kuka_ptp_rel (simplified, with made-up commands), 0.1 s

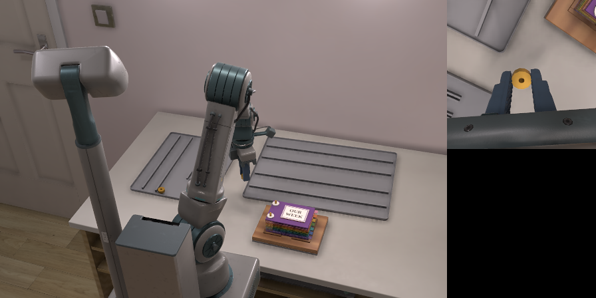R joints 28 20 32 124 -16 40 -109, 459 -3 128, 0 0 -100, -83 -56 0, 22. Torso joints 499. Base. Camera -898 -452 1285, 75 28 -59, 31 -95 -6

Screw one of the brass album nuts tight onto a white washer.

PTP_REL {A1 4.24, A2 -0.98, A3 0.45, A4 1.71, A5 0.54, A6 -1.04, A7 -6.94}
GRIP(18.2)
